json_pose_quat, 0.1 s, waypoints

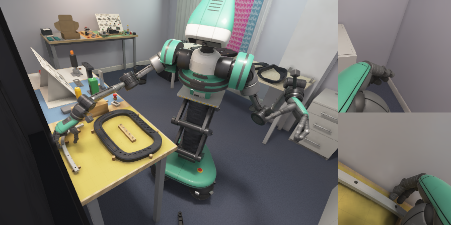R 692 -438 25, 10 -5 -99, 88 -47 11, 52, tips 15 14 124, 24 79 125, 6 81 125, -10 40 66, -21 39 60. L 396 408 275, 64 -49 -59, -61 -80 0, 96, tips 15 12 123, 21 -106 124, 4 -106 125, -13 -107 122, -28 -104 102. Base. Camera 1053 217 656, -76 -31 -56, -43 90 8
{"right": {"position": [0.692, -0.438, 0.025], "rotation": [0.047, 0.857, 0.512, 0.028], "gripper": 0.052, "thumb": [0.015, 0.014, 0.124], "index": [0.024, 0.079, 0.125], "middle": [0.006, 0.081, 0.125], "ring": [-0.010, 0.040, 0.066], "little": [-0.021, 0.039, 0.060]}, "left": {"position": [0.396, 0.408, 0.275], "rotation": [0.145, 0.845, -0.284, 0.428], "gripper": 0.096, "thumb": [0.015, 0.012, 0.123], "index": [0.021, -0.106, 0.124], "middle": [0.004, -0.106, 0.125], "ring": [-0.013, -0.107, 0.122], "little": [-0.028, -0.104, 0.102]}, "base": [0.000, 0.000, 0.000]}

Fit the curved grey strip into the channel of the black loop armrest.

{"right": {"position": [0.693, -0.438, 0.025], "rotation": [0.051, 0.857, 0.513, 0.026], "gripper": 0.041, "thumb": [0.015, 0.019, 0.124], "index": [0.024, 0.072, 0.125], "middle": [0.006, 0.075, 0.125]}}
